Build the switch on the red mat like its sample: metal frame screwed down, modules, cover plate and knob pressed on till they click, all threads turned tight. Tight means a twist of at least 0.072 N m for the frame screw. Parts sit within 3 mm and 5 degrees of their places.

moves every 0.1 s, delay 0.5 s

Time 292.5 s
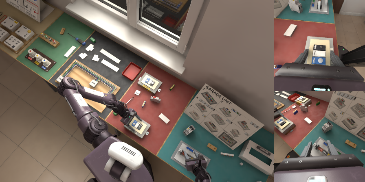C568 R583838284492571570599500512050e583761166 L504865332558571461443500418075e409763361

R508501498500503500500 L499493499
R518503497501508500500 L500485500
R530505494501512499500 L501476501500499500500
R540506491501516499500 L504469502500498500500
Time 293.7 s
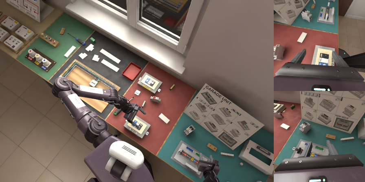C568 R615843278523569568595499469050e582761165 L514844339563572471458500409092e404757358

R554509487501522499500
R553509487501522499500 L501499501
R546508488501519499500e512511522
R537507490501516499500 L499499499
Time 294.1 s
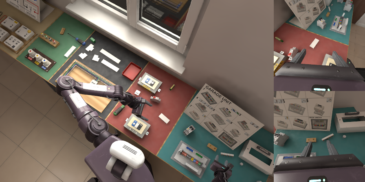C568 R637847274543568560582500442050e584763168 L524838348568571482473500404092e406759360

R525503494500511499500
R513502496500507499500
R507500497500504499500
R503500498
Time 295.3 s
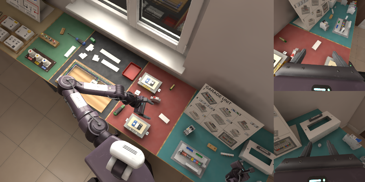C568 R673854265568566533544500410050e591773182 L526837349569571484477500403092e407759361

R498499500 L498500500
hold
R498499499
L499500499
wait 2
R502506501500500500497
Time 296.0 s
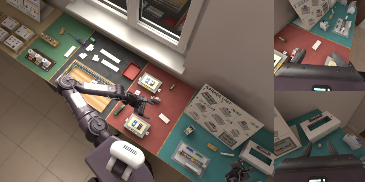C568 R673854266568566533544500410050e591773182 L525837349569571484477500403092e407759360

R505514504
R509523506
R511528507
R509529506500500499491
R506528503
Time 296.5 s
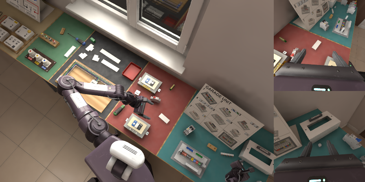C568 R672854265568566533544500410050e591773182 L525837349569571484477500403092e407759360

R502522501
R499514500
R498506500
hold
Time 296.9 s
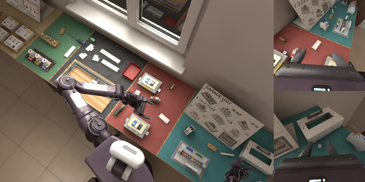C568 R677863268568566533544500410047e593778189 L525837349569571484477500403092e407759360

hold
R499499499500499500462
hold
hold
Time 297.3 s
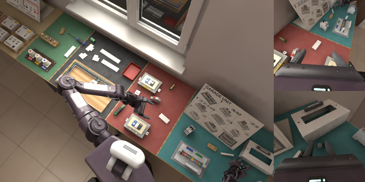C568 R678874269568566533544500410038e593784195 L525837349569571484477500403092e407759360

hold
hold
hold
hold
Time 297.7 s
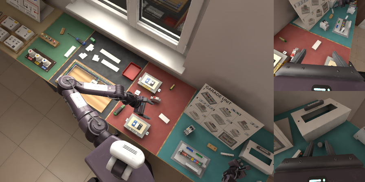C568 R678874269568566533545500410038e593784195 L525837349569571484477500403092e407759360

hold
R500490500
R500479500
R499466499
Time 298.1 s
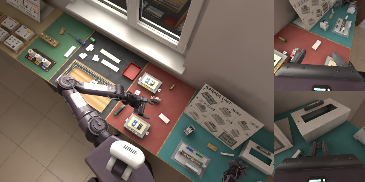C568 R678874269568566533545500410017e593784195 L525837349569571484477500403092e407759360

R497458500
R491452502
R482452506500498500500
R466466513500495500500
R451483518500492501500
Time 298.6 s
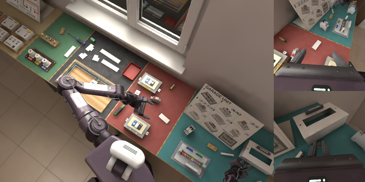C568 R678868269568565533544500410017e593782193 L526837349569571484477500403092e407759360

R445492520500492500500
R444494521501492500500
R444495521501492500500
R444495520500492500500e500498499
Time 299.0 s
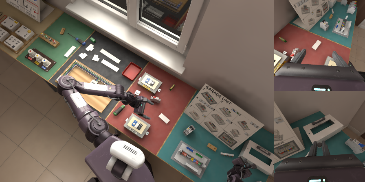C568 R670847272567565536548500412017e592772183 L525837349569571484477500403092e407759360

R444495520500491500500
R444495520500491500500
R443496520500492500500
R444496520500492500500
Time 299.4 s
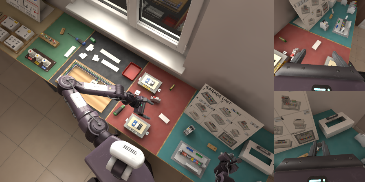C568 R646844281562565544558500419017e590770178 L525837349569571484477500403092e407759360

R444497520500492500500
R444498520500492501500
R444499519500492501500
R444499519500492500500e505515522
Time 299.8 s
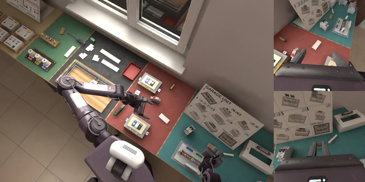C568 R624842289556565551567500426017e590770178 L525837349569571484477500403092e407759361

R443500519501491500500e505514526
R444501520501491500500
R444502520500492500500
R444502519500492500500
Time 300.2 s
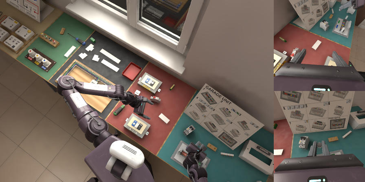C568 R599841298549566557575500434017e591775183 L525837349569571484477500403092e407759361

R444503518500492500500
R444504518500492500500
R443505519500492500500
R443505519501492500500
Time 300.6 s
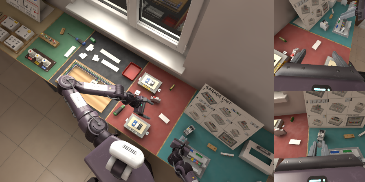C568 R571842309541566564584500446017e594784198 L525837349569571484477500403092e407759361

R444505518501492500500
R444505518500491500500
R443505517500491500500
R446506516500492501500
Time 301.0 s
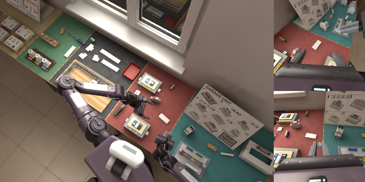C568 R550843316534566567589500455017e595787215 L525837349569571484477500403092e407759361

R456513513500494501500
R469520509500496500500
R484520504501497500500
R495516500e494503504
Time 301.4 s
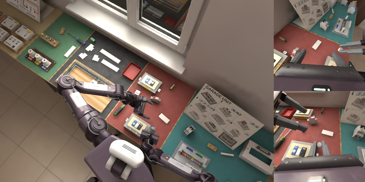C568 R522846326524565572595500468017e585793244 L525837349569571484477500403092e407759361

R500509498e497505498
Re499503498
R500499499500500500500
hold
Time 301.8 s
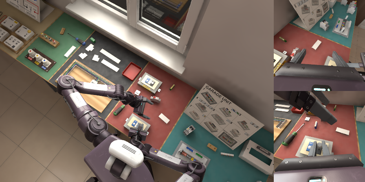C568 R507853331519565573597500475017e577797253 L525837349569571484477500403092e407759361

hold
hold
hold
R500500498
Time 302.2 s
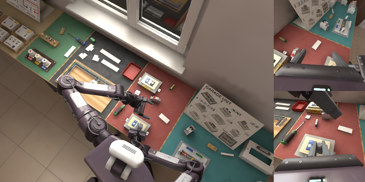C568 R507856331519565574597500475017e576797255 L525837349569571484477500403092e408759361

R501500497
hold
hold
hold
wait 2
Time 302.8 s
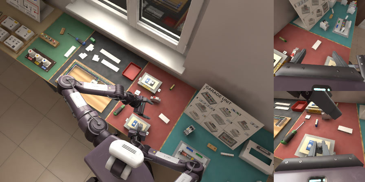C568 R507856331519565573597500475017e576798254 L525837349569571484477500403092e407759361

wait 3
R499499498
R498500496
R498501495
R498502496500499500500
R499503497
R500504498
R500504499
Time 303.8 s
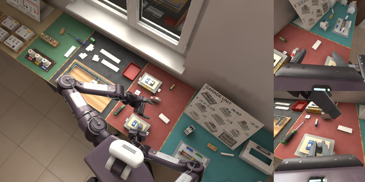C568 R507856330519565573597500475017e576797255 L525837349569571484477500403092e407759361

R500504499
R499504498
R499504498
R500504498
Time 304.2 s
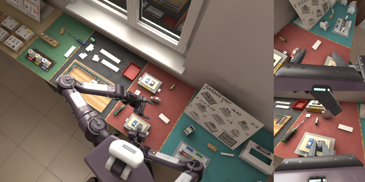C568 R507858330518565573597500476017e576797255 L525837349569571484477500403092e407759361

R500504498
R500503498
hold
R500500499500500500500
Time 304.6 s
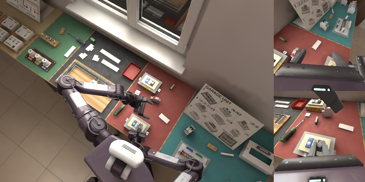C568 R507860330518565574597500476017e575797256 L525837349569571484477500403092e407759361

hold
hold
R500500498
hold
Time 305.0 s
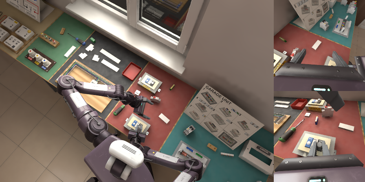C568 R507861330518565574597500476017e575796256 L525837349569571484477500403092e407759361

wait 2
R500502498499500500500
R500505498
R500507498
R500510498
R499512498
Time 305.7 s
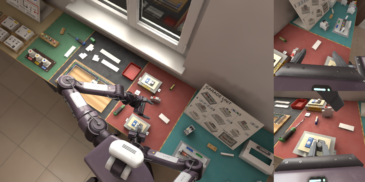C568 R507860330518565574597500476017e575796257 L525837349569571484477500403092e407759361

R499514498
R500515498
hold
hold
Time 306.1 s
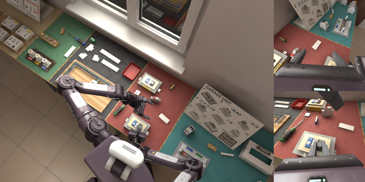C568 R507861330518565574597500476017e575796257 L525837349569571484477500403092e408759361

R500505498
R500496498497499500519
R500495498
R499494498
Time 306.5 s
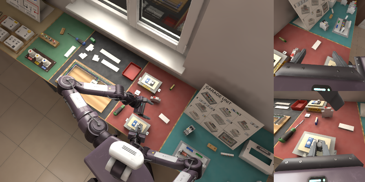C568 R507861330519563575597501475017e574795259 L525837349569571484477501403092e408759361

hold
R500499497
hold
R500498499
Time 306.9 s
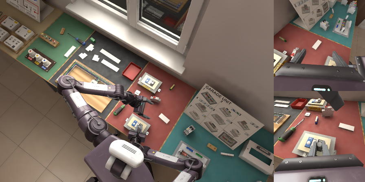C568 R507861330518565574597500476021e575796256 L525837350569571484477500403092e407759361

R500491499
R501482498
R505471496
R512466492500499500500
